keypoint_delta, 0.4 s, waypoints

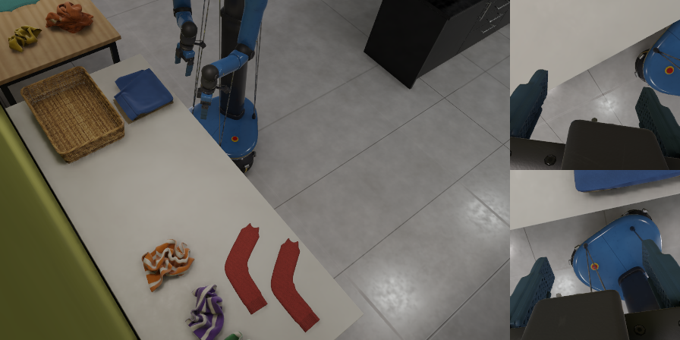R -245 1542 1636, -18 98 -11, -59 -2 81, 92. L -117 1557 1376, -11 99 -7, 6 8 99, 92. Base. Camera 2554, 7 83 55, 100 -8 0

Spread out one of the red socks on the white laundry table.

R501500499499500501499500501 L501500499499500501499501501 B513587470
